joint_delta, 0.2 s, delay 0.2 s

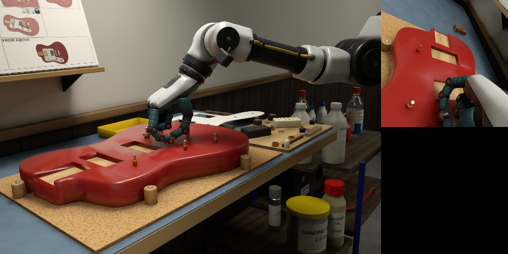R joints 35 1 72 4 -69 -6, 626 -227 54, 0 0 -100, 100 9 0, 0, tips 9 35 107, 26 57 108, 7 45 69, -10 41 63, -22 41 56. Torso joints 442. Base. Camera 736 479 258, -21 -95 -24, -97 22 -4

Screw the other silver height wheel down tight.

R501500497500501500499t508503498i494497497m500500500r500500500l500500500 B500500500
